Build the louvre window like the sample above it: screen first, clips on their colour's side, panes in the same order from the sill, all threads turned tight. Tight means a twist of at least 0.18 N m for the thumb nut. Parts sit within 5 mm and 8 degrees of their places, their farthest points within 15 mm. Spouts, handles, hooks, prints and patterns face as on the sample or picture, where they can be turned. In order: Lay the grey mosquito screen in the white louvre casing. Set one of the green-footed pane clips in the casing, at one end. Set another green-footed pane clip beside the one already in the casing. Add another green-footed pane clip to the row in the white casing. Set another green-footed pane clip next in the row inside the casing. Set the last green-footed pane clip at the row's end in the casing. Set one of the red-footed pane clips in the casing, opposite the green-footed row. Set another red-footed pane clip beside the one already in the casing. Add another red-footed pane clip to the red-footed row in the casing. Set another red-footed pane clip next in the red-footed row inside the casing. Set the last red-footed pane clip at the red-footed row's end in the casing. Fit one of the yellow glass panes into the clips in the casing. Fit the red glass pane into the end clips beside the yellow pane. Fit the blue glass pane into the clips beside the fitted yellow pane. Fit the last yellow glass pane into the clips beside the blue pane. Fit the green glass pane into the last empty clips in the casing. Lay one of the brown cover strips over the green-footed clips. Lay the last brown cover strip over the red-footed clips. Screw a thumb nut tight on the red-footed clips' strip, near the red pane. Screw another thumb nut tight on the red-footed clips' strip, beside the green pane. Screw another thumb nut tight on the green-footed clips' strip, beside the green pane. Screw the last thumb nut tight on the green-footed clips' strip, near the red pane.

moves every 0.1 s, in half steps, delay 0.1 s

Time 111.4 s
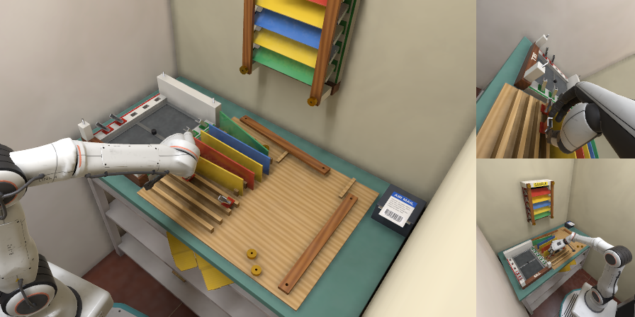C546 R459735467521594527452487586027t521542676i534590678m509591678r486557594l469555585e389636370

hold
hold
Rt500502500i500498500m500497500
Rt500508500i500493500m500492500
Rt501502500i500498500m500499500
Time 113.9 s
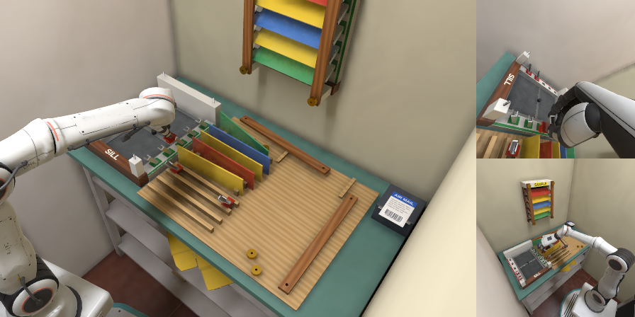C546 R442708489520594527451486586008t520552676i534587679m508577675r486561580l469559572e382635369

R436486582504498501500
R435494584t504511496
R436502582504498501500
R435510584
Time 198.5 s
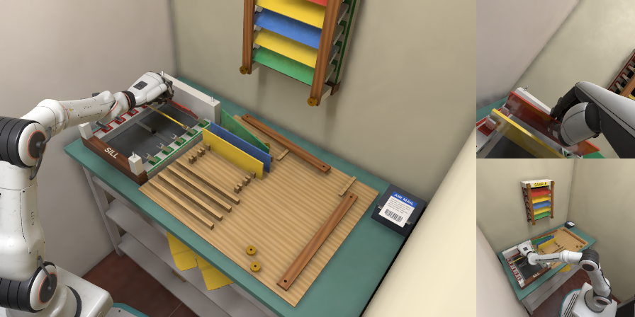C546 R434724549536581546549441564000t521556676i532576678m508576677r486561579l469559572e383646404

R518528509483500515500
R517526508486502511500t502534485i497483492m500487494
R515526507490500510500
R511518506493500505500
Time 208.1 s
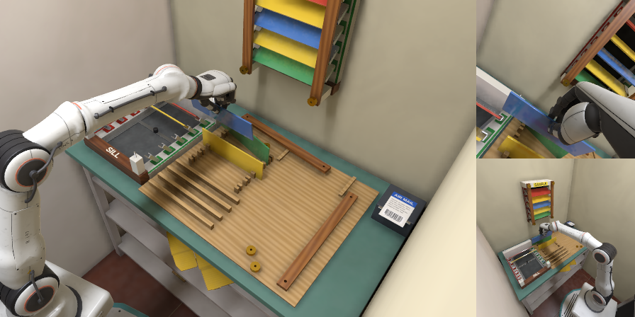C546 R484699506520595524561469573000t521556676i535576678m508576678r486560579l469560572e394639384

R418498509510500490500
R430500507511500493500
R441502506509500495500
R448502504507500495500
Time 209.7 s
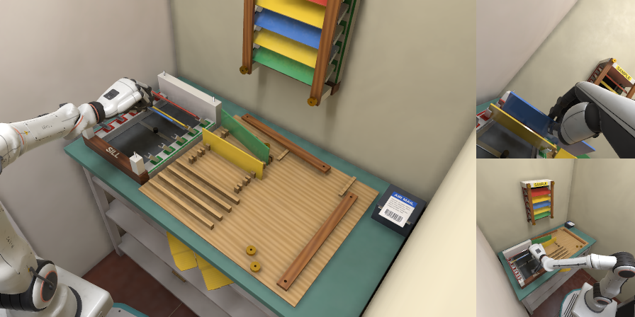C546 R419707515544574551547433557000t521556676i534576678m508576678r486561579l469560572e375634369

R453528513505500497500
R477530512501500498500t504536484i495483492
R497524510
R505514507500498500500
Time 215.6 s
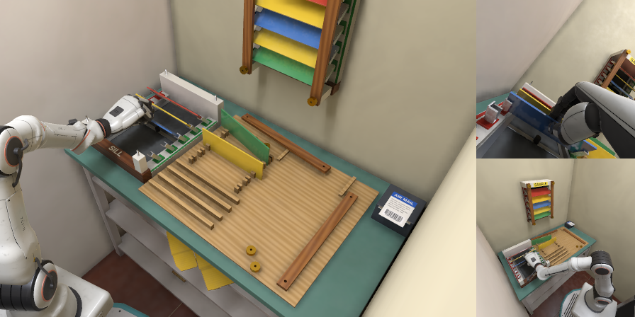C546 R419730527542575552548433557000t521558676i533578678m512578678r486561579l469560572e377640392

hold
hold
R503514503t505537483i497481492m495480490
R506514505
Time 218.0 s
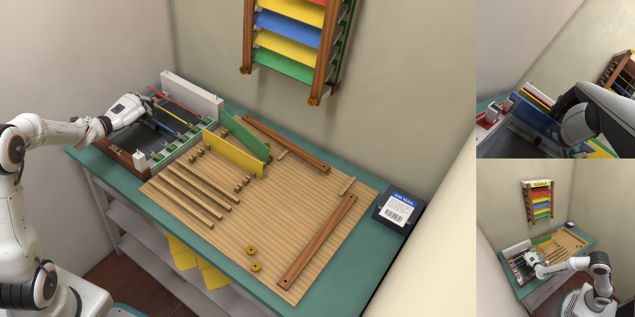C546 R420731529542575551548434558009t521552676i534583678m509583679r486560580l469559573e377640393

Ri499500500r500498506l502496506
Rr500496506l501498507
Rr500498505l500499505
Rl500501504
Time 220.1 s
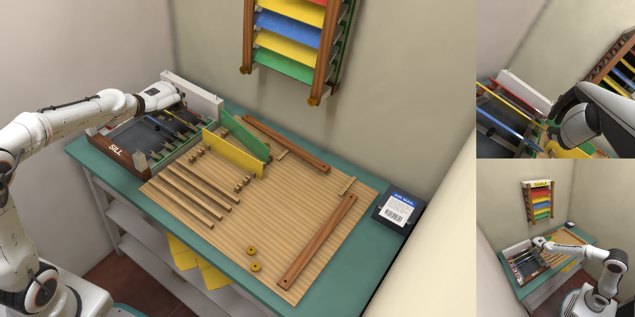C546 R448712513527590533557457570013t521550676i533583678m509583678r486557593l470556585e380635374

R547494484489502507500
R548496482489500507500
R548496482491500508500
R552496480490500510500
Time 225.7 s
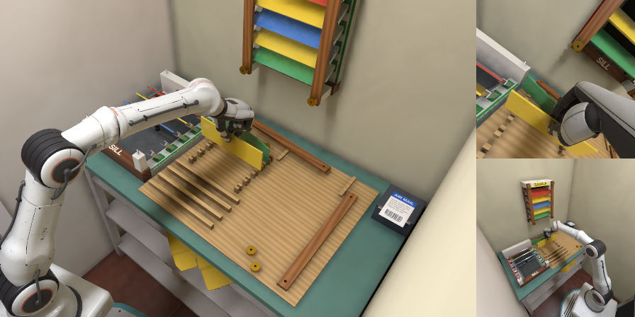C546 R494718497503600504564495577000t521556676i533576678m509576678r486559580l469559573e403644391

R420442535513500487500
R404456536516500487500
R401468530516500487500
R403478524516500487500
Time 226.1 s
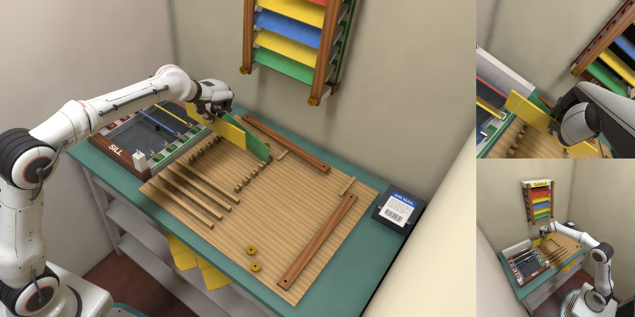C546 R480707504512598513563482576000t521556676i533576678m509576678r485561579l469560572e393640385

R410486519516500487500
R416492512514500489500
R424496508512500492500
R432498504511500493500
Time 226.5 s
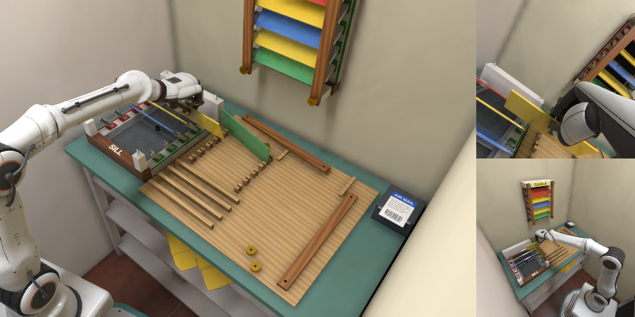C546 R460704509522594525560467572000t521556676i533576678m509576678r485561579l469560572e383636376

R432502504512500492500
R432504501510500490500
R432504501509500492500
R430506500512500492500
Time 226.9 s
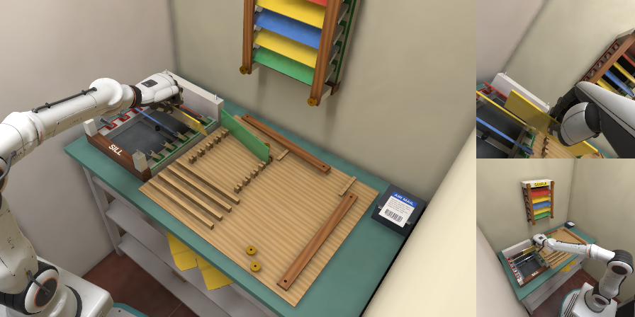C546 R443704511530589533557455569000t521556676i533576678m509576678r485561579l469560572e377634368

R420510497513500490500
R409512495513498490500
R403516493513498490500
R399520491513500487500
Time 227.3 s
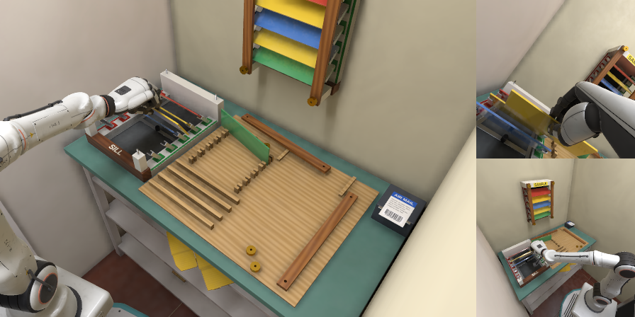C546 R425706511536583543553444564000t521556676i533576678m509576678r485561579l469560572e375634363

R411522489510500490500
R431522490508500493500
R455526495505500497500
R475526503
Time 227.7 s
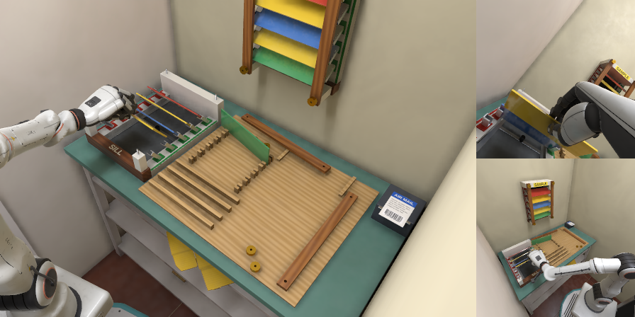C546 R408710509542576549549435559000t521556676i533576678m509576678r485561579l469560572e375634364

R495522506500500500500
R505516507
R506510502
hold
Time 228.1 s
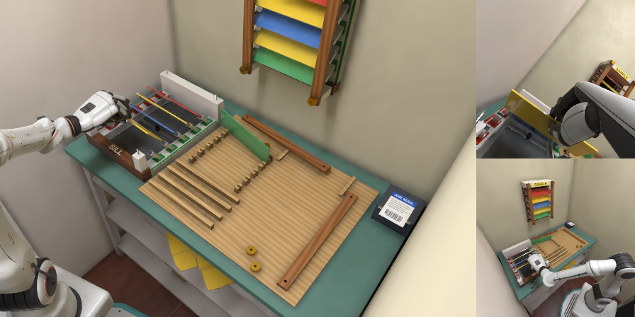C546 R405715510543575550548434558000t521556676i533576678m509576678r485561579l469560572e374634369

hold
hold
R501498498t503533485
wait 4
R503498497
hold
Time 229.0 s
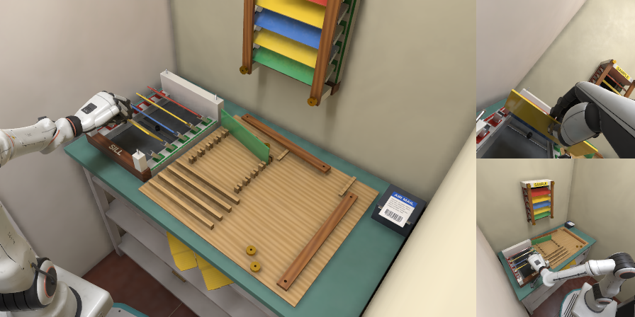C546 R405716510543576550548434558000t521556676i533576678m509576678r485561579l469560572e374634369

hold
hold
R503504505497500497500
R507510511494500498500
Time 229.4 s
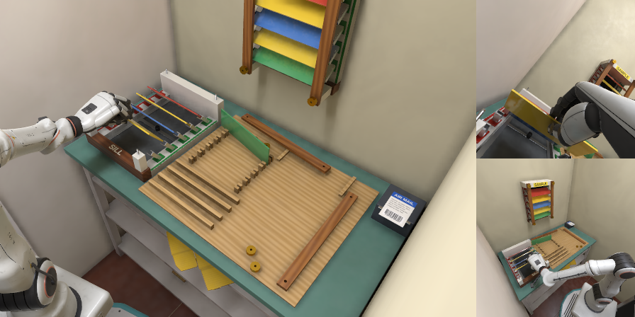C546 R406716511543576549548435559000t521556676i533576678m509576678r485561579l469560572e374635370

R508516512494500498500
R508514506498498499500
R504510501494496501500
R500502497490494502500
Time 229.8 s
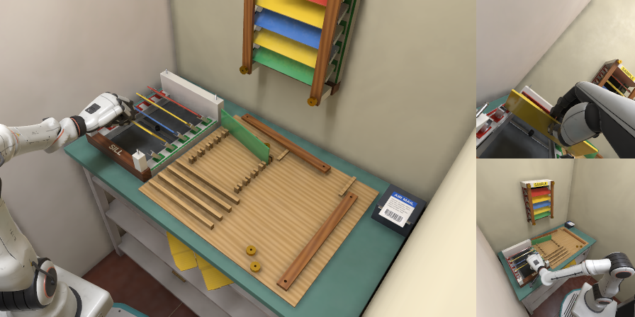C546 R407720513543578546546437562000t521556676i533576678m509576678r485561579l469560572e374635373

R494496501
R492498504499498502500
R496504502503498503500
R504506498505496507500
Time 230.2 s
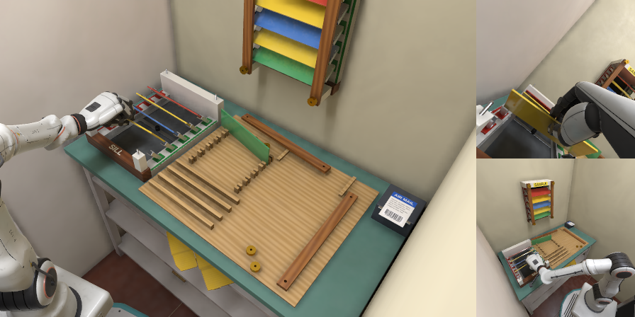C546 R406720513541579545546439565000t521556676i533576678m509576678r485561579l469560572e374635372

R508504496501500511500
R506500499496504512500
R503498500495504509500
R501498498497502503500
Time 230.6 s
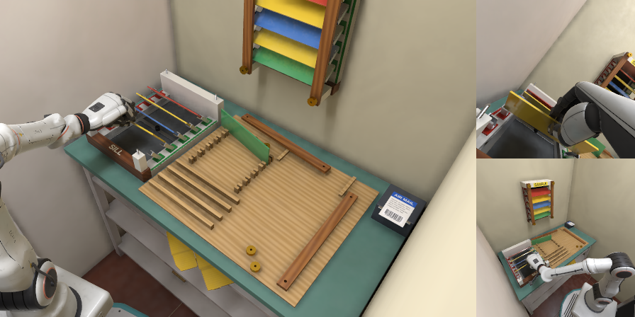C546 R407721514535583544551444565000t521556676i533576678m509576678r485561579l469560572e375635372

hold
hold
R497492495
R493484489
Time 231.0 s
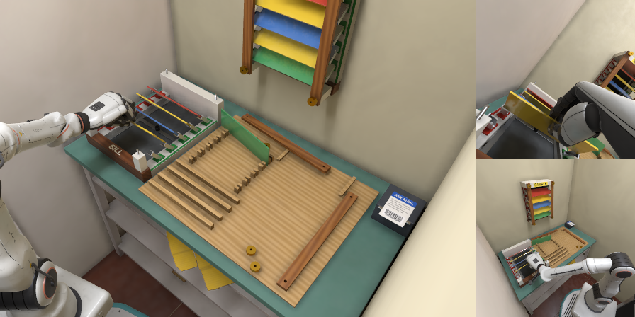C546 R407721513536583543551444565000t521556676i533576678m509576678r485561579l469560572e375635372

R493478487505502497500
R496478486509502492500
R500482487510502490500
R500486490510504490500
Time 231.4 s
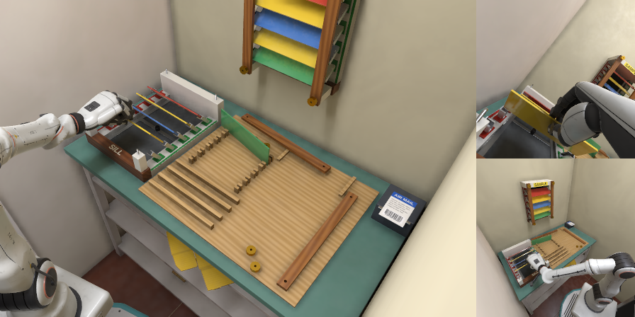C546 R406717511540578547549438561000t521556676i533576678m509576678r485561579l469560572e374634368

R501492493508502493500
hold
hold
hold
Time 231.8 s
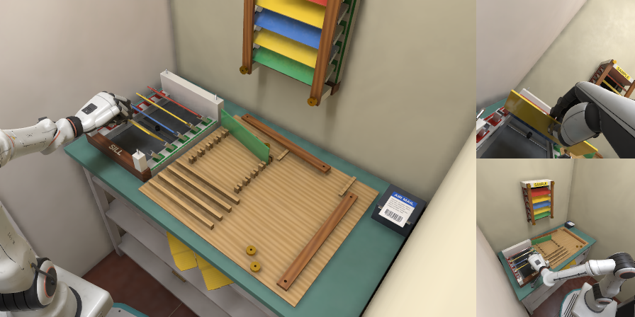C546 R406716510543576550548434558000t521556676i533576678m509576678r485561579l469560572e374634369

hold
R502502507497502500500
R506510512496502499500
R506516512496500499500
R507514508
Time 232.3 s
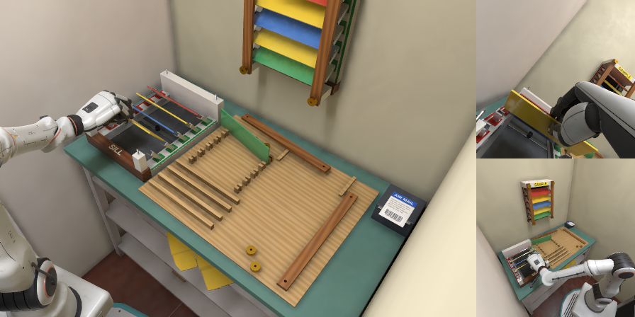C546 R406718512543577547548436560000t521556676i533576678m509576678r485561579l469560572e374635372

R504508501494496501500
R500504497490494502500
R496496499
R492498504499498502500
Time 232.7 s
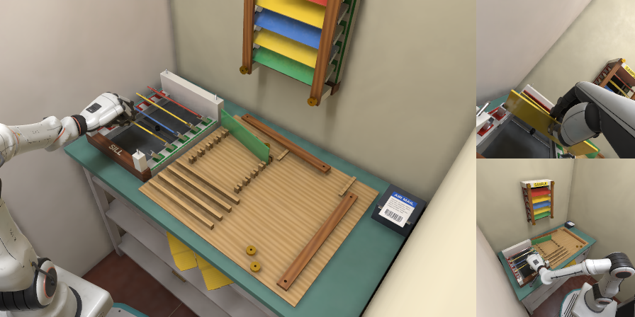C546 R407720513541579545547439564000t521556676i533576678m509576678r485561579l469560572e374635372

R496502502503498503500
R505506497506496505500
R508504496500500510500
R506500499494504513500
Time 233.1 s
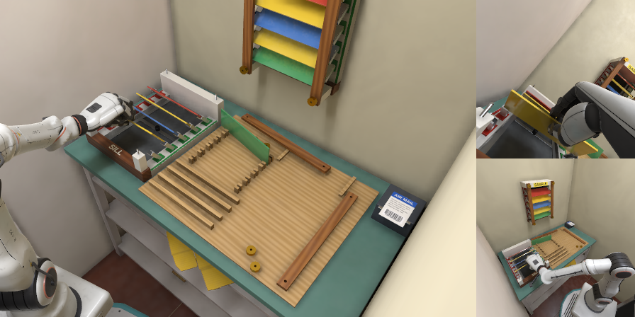C546 R406721514539579547547439564000t521556676i533576678m509576678r485561579l469560572e374635372

R502498501495504509500
R501498498
hold
hold
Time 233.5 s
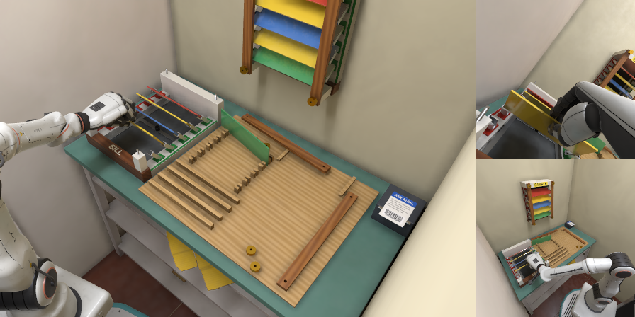C546 R406721514535583544552444564000t521556676i533576678m509576678r485561579l469560572e375635372

Rt503532486i496483492m499482490
hold
hold
hold
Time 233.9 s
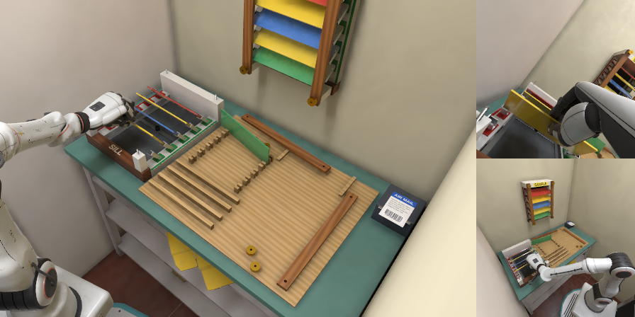C546 R406721514535583544552444564000t521556676i532576678m512575678r485561579l469560572e375635372

R503504500501500498500
R506512502
R510518503504500498500
R510518503507500495500
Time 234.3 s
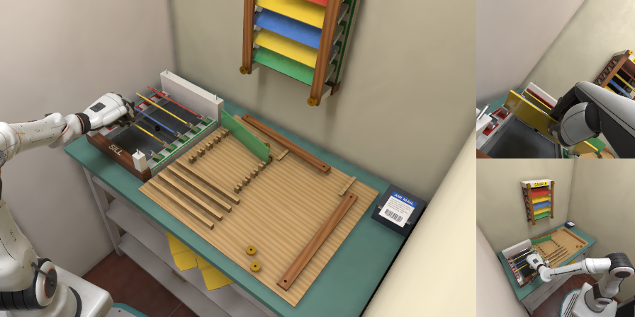C546 R407723514536582544552443564000t522555676i532576677m512575677r485561579l469560572e375635373

R510522503507500495500
R513526506507502495500
R514528509505500497500
R512528510
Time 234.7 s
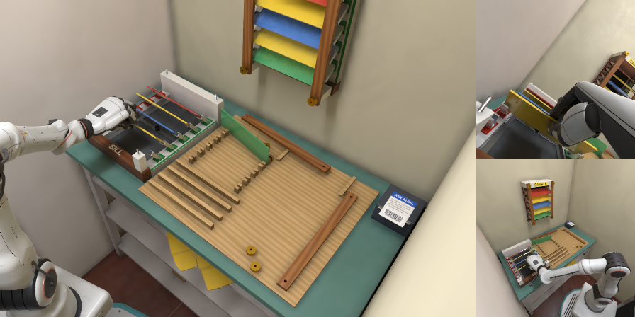C546 R409726516539579548550438561000t522555676i532575677m512575677r485561579l469560572e374636378

R514526509501500498500
R512526507t501533486i498484493m495481490
R512524507
R511522506
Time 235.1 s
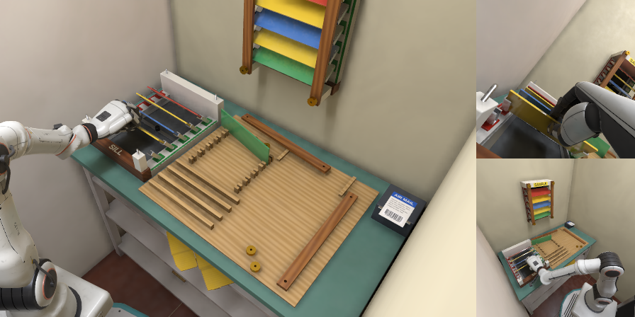C546 R411731518540577549549437560000t522555676i534575677m513575677r485561579l469560572e375637384

R507518503i496486494
Rt503535484i495485493m494484491
hold
hold
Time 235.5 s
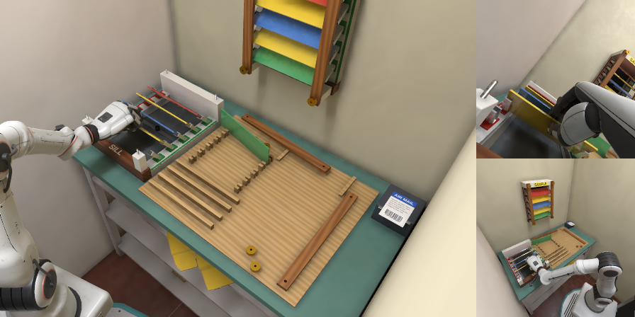C546 R411732518540577550548436560000t522556676i534576677m511576677r485561579l469560572e375637385

hold
R508510499
R507504498
R505500497
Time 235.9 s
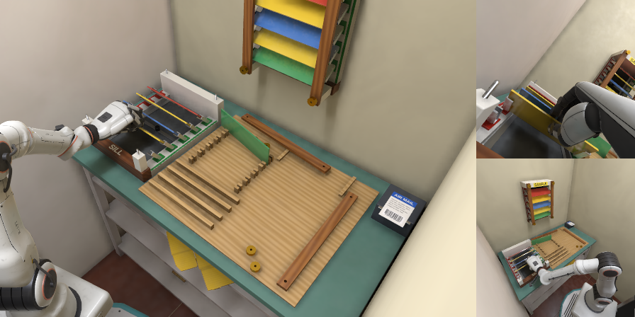C546 R411732519539577550548437560000t521556676i533576677m506576677r485561579l469560572e375637384

R505498497t503526490i497487495m501486494
R505498497t501509497i499496498m501495498
Rt500499500i500501500m499500500
Ri500501500m499501500
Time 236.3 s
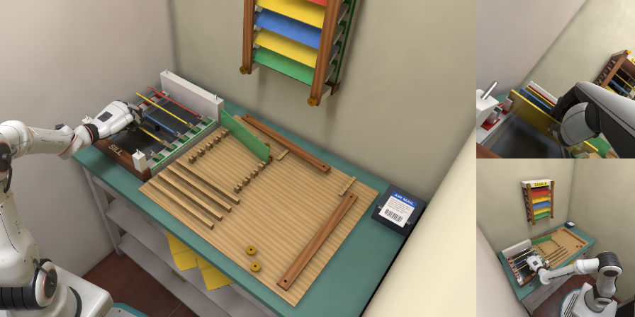C546 R411731519539578549548437561000t521555676i533577678m507576678r485561579l469560572e375637384

Rt500499500i500502500m499502500
Rt499499500i500502500m500502500
R503498497t499497499i500503500m500504499
Rm500503499
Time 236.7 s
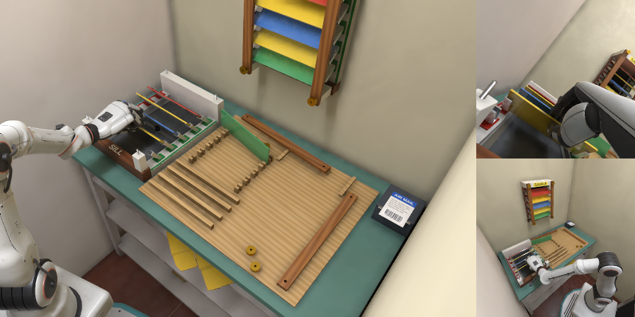C546 R411732518540578549549437561005t522553676i533579677m506579678r485561579l469560572e375637384

hold
Rt500499500i500501500m501501500r500499502l501498503
Rt500499501i500502500m502502500r500499505l500498505
Ri501502500r501498505l500497508
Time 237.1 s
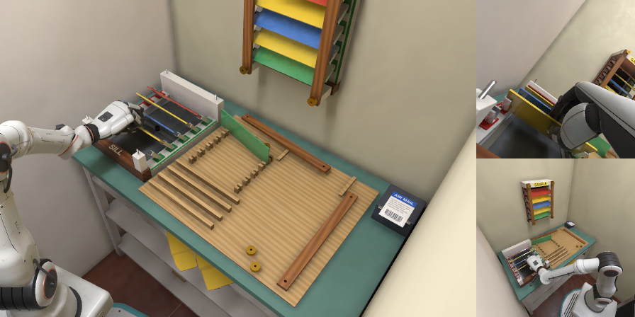C546 R411731518540578549549437561011t521550675i533582678m507582677r486560582l469558575e375637384

Rr501498509
Rm501501501r500498507l501500504
Rr499501505l501500502
R500496497r499500503l501500502
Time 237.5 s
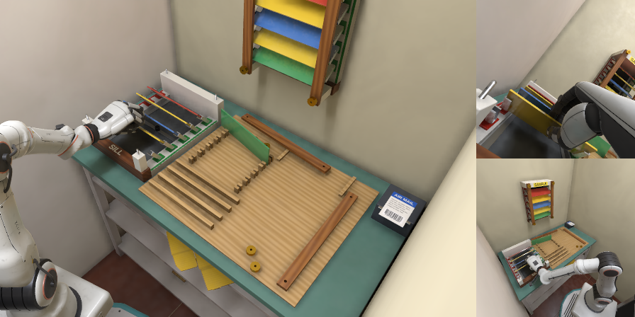C546 R411731518540578549549437561013t521550676i534583678m509584678r486558591l469557581e375637384

R493482489r500500503l501500502
R486466479r500499502l501500502
R485456475l501499502
R492452475497502503500
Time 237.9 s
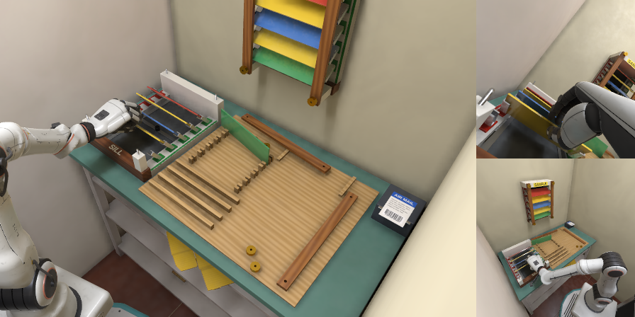C546 R409727515540577549548437560013t521550676i534583678m509584678r486557593l470556583e374636380

R516460480495502506500
R545466485494502508500
R578478493491504511500
R598490502490506512500
